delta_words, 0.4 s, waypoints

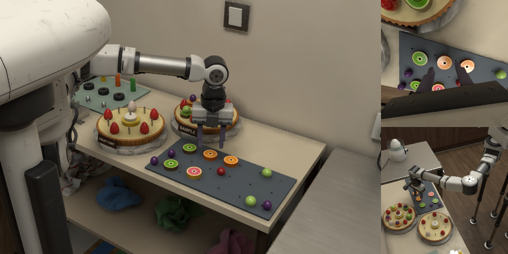R 76 671 1040, 0 100 0, 100 0 -5, 49. Base. Camera 729, 1 51 86, 100 -3 0

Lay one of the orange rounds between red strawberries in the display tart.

R down 32 tipaway 0 B500500500
